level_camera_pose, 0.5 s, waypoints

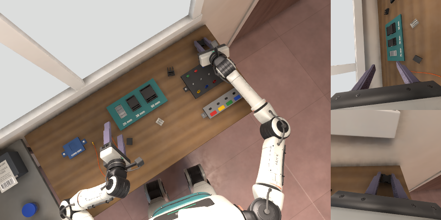R 168 1088 496, -28 64 72, 93 0 36, 37. L -208 972 61, -21 65 73, 44 73 -53, 78. Base. Camera 1902, 0 99 15, 100 0 0
R542772374472564572593500536037 L448743265479565573544573447078 B500500500

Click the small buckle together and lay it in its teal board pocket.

R532766357472564572593500536027 L447742265
